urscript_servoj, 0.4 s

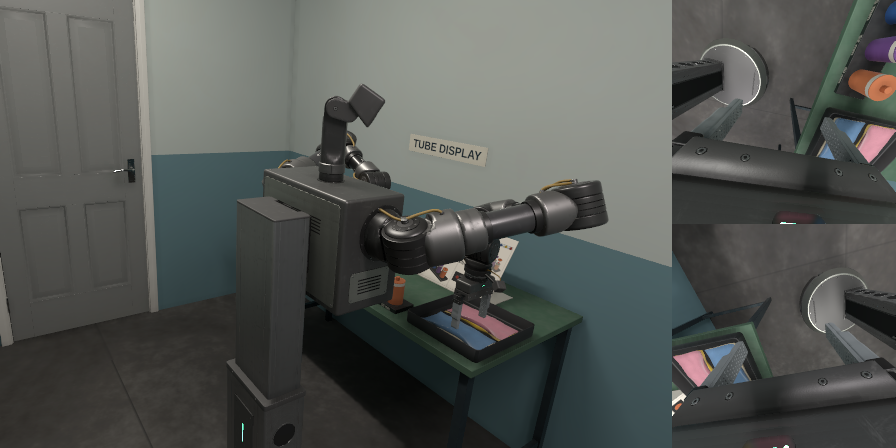R joints 110 33 -117 136 -67 1 99, 386 -230 1042, 0 0 -100, -100 0 0, 110. L joints 108 29 -114 135 -68 1 103, 386 200 1041, 0 0 -100, 100 0 0, 110. Torso joints 831. Base. Camera -624 -888 1636, 59 75 -30, 80 -60 7
servoj([1.9247, 0.5833, -2.0451, 2.3819, -1.1766, 0.0095, 1.7304]) # right
rq_move(1) # right
servoj([1.8921, 0.5022, -1.9912, 2.3637, -1.1909, 0.0147, 1.8056]) # left
rq_move(0) # left
set_torso([0.831])
set_base([0.000, 0.000, 0.0000])

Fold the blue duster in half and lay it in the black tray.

servoj([1.9217, 0.5835, -2.0461, 2.3701, -1.1760, 0.0143, 1.7189]) # right
servoj([1.8893, 0.5030, -1.9924, 2.3520, -1.1903, 0.0192, 1.7936]) # left
